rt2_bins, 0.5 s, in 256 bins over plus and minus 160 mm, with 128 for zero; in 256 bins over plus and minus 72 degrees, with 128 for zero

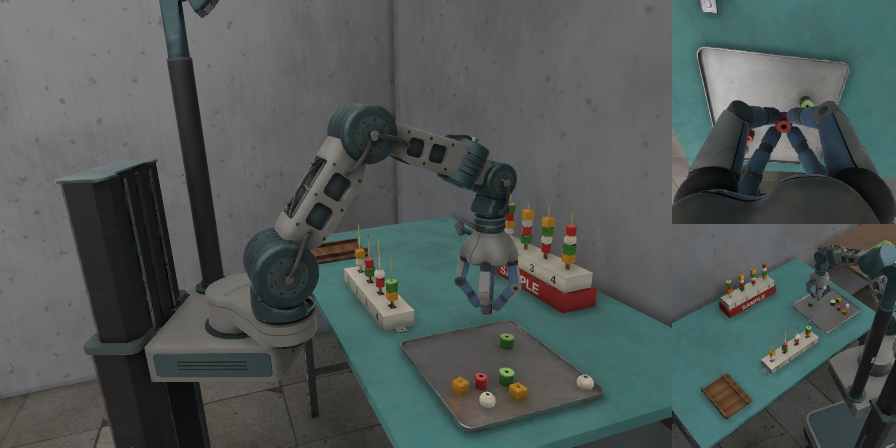R 567 59 120, 0 0 -100, 94 -33 0, 19, tips 0 -19 157, 19 0 157, 0 19 157, -19 0 157. Base. Camera 354 -828 574, -10 95 -29, 99 9 -6

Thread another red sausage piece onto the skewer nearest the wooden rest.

0 72 201 160 128 128 128 247 128 128 128 128 128 128 128 128 128 128 128 128 128 128 128
